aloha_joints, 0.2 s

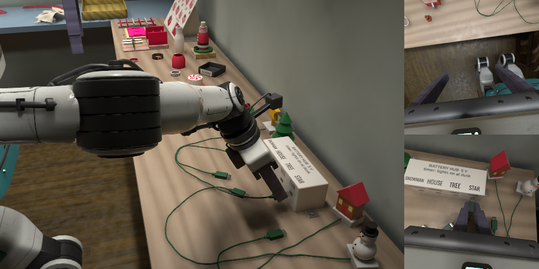R joints 96 22 -117 78 -109 53 -110, 655 -131 48, 50 -1 -87, -2 -100 0, 15. L joints 137 60 -99 128 -51 101 -110, 282 230 299, 0 0 -100, 0 -100 0, 128. Torso joints 234. Base. Camera 338 -700 568, 22 83 -51, 97 -26 0
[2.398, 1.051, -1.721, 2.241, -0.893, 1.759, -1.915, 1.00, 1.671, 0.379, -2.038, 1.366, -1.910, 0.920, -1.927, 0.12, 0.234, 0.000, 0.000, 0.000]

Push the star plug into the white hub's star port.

[2.398, 1.051, -1.722, 2.240, -0.894, 1.759, -1.915, 1.00, 1.662, 0.365, -2.032, 1.326, -1.894, 0.914, -1.957, 0.00, 0.234, 0.000, 0.000, 0.000]
